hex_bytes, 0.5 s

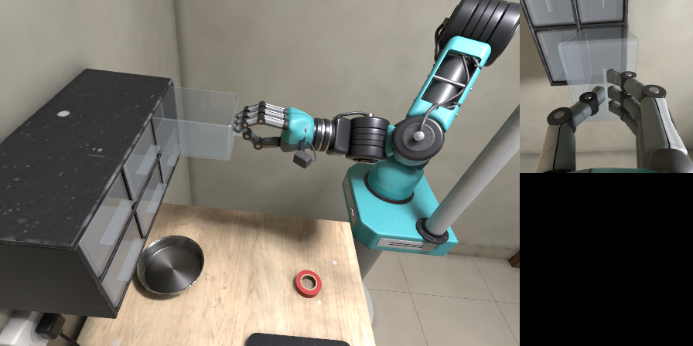R -1 302 442, -100 0 5, 0 -100 -1, 0, tips 0 -7 121, 19 6 123, 0 6 123, -19 6 123. Camera 679, 7 68 73, 100 -10 0

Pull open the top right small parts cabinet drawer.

8038007E5800800800CB680070C82E8008D28138008D28138008C9813
